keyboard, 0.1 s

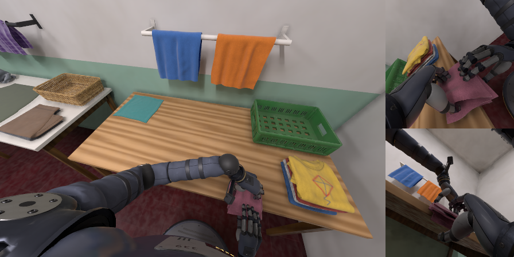R 208 639 100, 17 14 97, 3 -99 14, 78, tips 16 1 125, 21 94 126, 4 95 125, -12 95 122, -28 95 107. L 226 605 166, 4 100 2, -96 3 28, 73, tips 15 -3 124, 21 -91 125, 4 -91 126, -13 -91 121, -28 -93 108. Base. Head 14 48. Camera 629, 0 74 67, 100 0 0

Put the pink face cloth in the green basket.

R> w2 x3 thumb 0 1 0 L> middle 0 1 -1
